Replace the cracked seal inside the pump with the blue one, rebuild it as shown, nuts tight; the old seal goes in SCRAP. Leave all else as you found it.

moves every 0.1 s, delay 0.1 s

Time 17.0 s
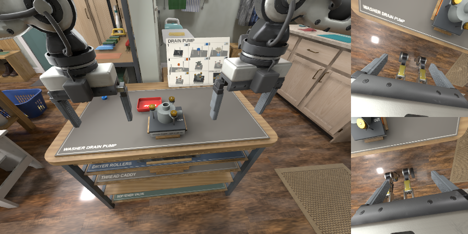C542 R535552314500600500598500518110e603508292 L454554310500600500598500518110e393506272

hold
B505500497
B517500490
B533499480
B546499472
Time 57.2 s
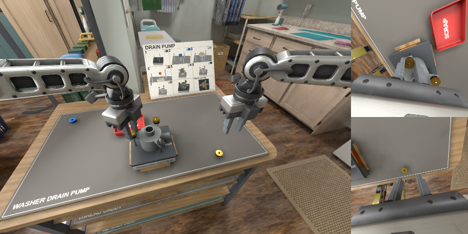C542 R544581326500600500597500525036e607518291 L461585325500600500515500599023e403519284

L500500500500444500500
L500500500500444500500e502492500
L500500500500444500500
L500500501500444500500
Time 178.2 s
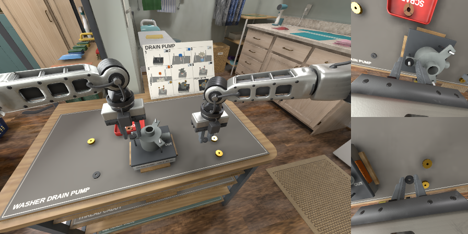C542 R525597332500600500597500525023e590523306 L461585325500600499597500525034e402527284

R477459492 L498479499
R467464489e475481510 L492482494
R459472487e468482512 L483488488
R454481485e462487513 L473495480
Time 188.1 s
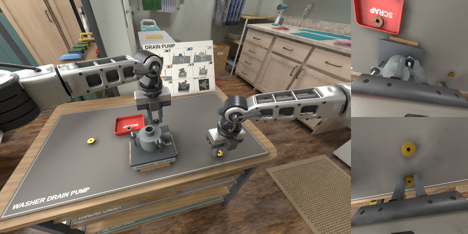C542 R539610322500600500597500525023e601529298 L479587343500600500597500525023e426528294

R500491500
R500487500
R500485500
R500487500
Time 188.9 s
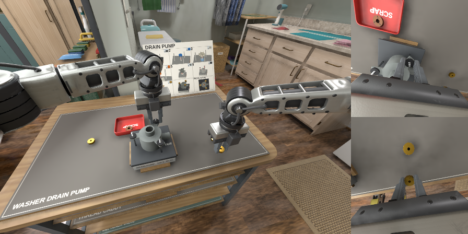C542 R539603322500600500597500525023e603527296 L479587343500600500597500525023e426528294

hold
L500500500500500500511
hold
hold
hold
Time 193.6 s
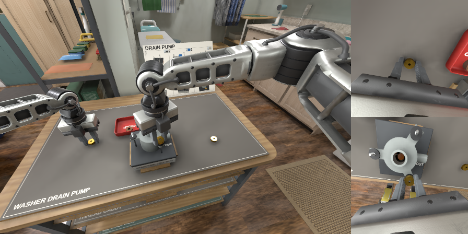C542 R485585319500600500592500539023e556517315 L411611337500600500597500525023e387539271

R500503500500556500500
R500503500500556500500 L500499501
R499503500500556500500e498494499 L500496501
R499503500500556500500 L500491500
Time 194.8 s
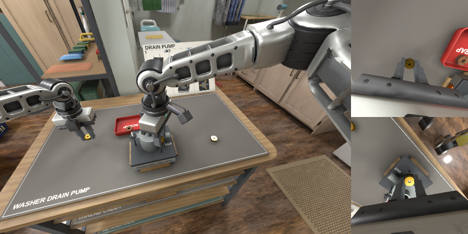C542 R485585319500600500450500413023e554508314 L411603337500600500597500525023e386535270

R499503501500557500500
R499503501500556500500
R499503501500556500500e494490497
R499503501500556500500
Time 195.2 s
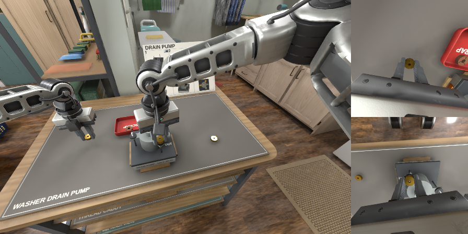C542 R485585318500600500402500479023e553505313 L411603337500600500597500525023e386535270

R499503501500556500500
R500503501500557500500
R500503501500557500500
R500503501500553500500
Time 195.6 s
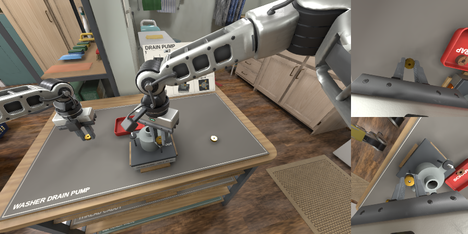C542 R485585318500600500419500559023e551501311 L411603337500600500597500525023e386536270

R500503501500533500500
R500503501500512500500
hold
hold
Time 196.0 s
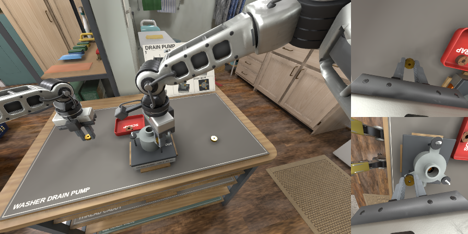C542 R485585319500600500448500585023e550499310 L411603337500600500597500525023e386536270

R500503501500498500510
R500503501500493500500
R500503501500474500500
R500500500500455500500
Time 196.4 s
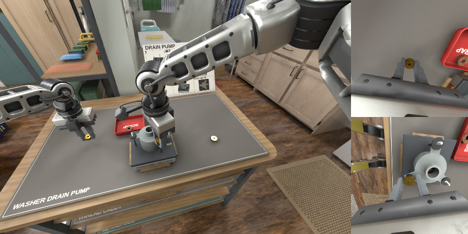C542 R485586319500600500440500580033e550501311 L411603337500600500597500525023e386536270

R500499499500447500500e504507503 L500499500
R500499500500445500500
R500499500500445500500
R500500500500445500500
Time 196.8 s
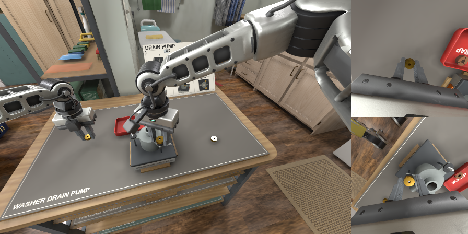C542 R485585319500600500401500513033e552505312 L411603337500600500597500525023e386535270

R501500500500445500500
R500499500500445500500
R500499500500445500500e502505501
R500500500500445500500
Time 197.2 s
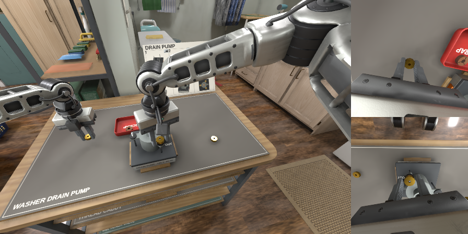C542 R485585318500600500423500436033e554508313 L411603337500600500597500525023e386536270

R500499500500445500500
R500500500500445500500
R500501500500445500500
R500500500500445500500
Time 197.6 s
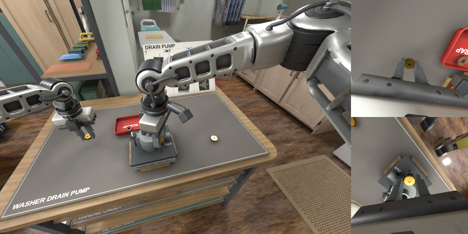C542 R485585319500600500495500400033e555512314 L411603337500600500597500525023e386535270

R500500500500444500500e502504501
R500500500500444500500
R500500500500445500500
R500500500500445500500
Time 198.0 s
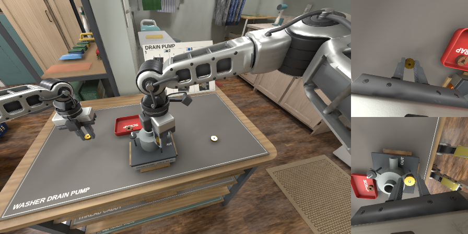C542 R485585319500600500570500429033e556514315 L411603337500600500597500525023e386535270

R500500500500445500500
R500500500500445500500e500502500
R500500500500445500500
R500500500500445499500
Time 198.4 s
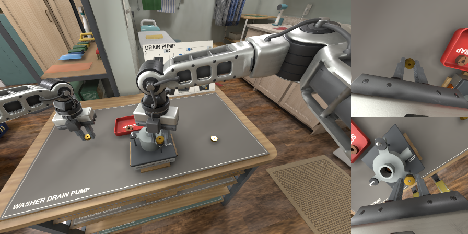C542 R485584319500600500600500503033e556516315 L411603337500600500597500525023e386535270

R500500500500445499500
R500501500500445500500
R500500500500445500500
R501500500500449500500e501500500
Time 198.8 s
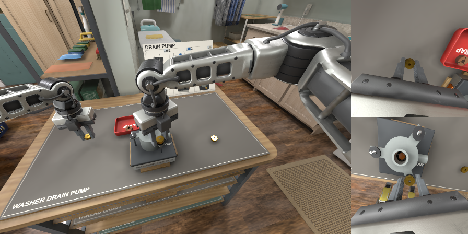C542 R485584319500600500565500576033e557518315 L411603337500600500597500525023e386535270

R500500500500468500500
R500500500500488500500
hold
hold
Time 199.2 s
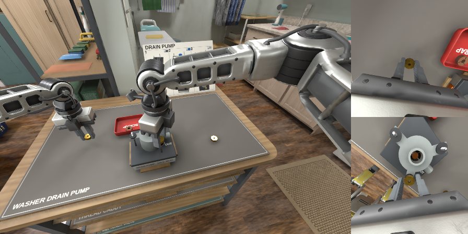C542 R485585319500600500531500595033e557518315 L411603337500600500597500525023e386535270

R500500500500501500467
hold
R500500500500500500500
hold
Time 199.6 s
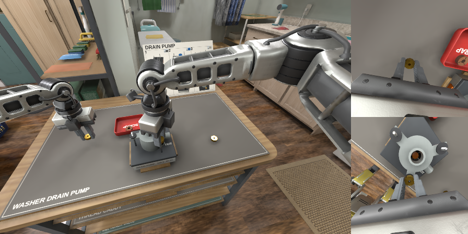C542 R485585318500600500531500595023e557518315 L411603337500600500597500525023e386535270

R500500500500504500500
R500500500500523500500
R500500500500544500500
R500500500500553500500
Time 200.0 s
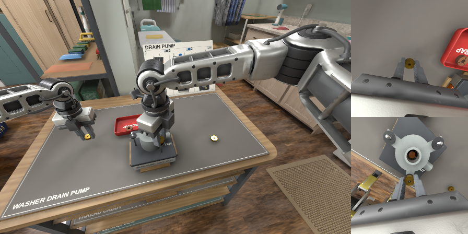C542 R485585318500600500561500579023e556518315 L411603337500600500597500525023e386535270

R500500500500555500500
R500500500500556500500
R500500500500556500500e498493499
R500500500500556500500
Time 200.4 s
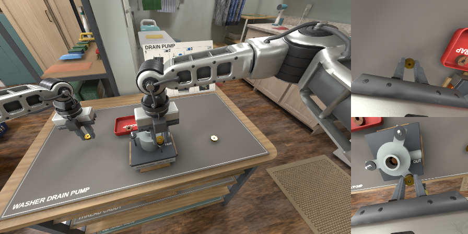C542 R485585318500600500600500508023e556516315 L411603337500600500597500525023e386535270

R500500500500555500500
R500500500500555500500
R500500500500556500500
R500500500500556500500e498493499
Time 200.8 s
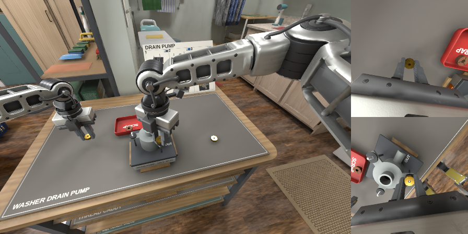C542 R485585318500600500573500432023e556514315 L411603337500600500597500525023e386535270

R500500500500556500500
R500500500500556500500
R500500500500555500500
R500500500500555500500e498492498
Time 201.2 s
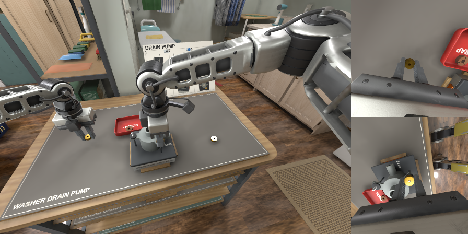C542 R485585318500600500499500400023e555512314 L411603337500600500597500525023e386536270

R500500500500556500500
R500500500500556500500
R500500500500555500500
R500500500500555500500e497490497
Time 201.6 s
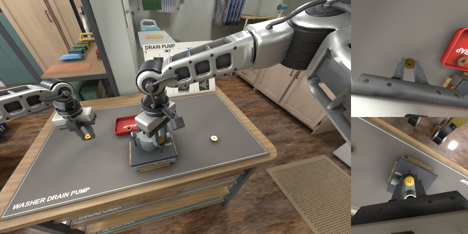C542 R485585318500600500425500433023e554509314 L411603337500600500597500525023e386535270

R500500500500556500500
R500500500500556500500
R500500500500556500500
R500500500500556500500
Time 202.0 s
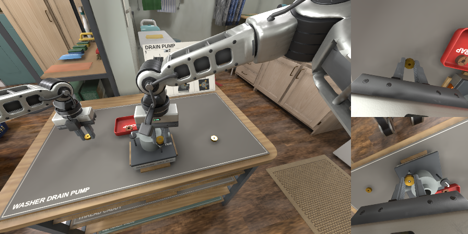C542 R485585318500600500401500511023e553504312 L411603337500600500597500525023e386535270

R500500500500555500500
R500500500500555500500e493487495
R500500500500552500500
R500500500500533500500
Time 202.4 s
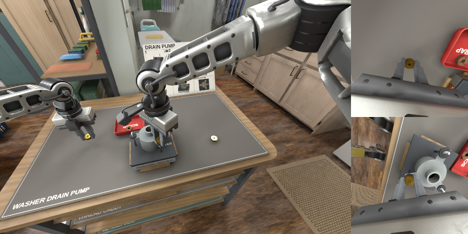C542 R485585319500600500440500580023e550500310 L411603337500600500597500525023e386535270

hold
hold
hold
R500500500500498500510
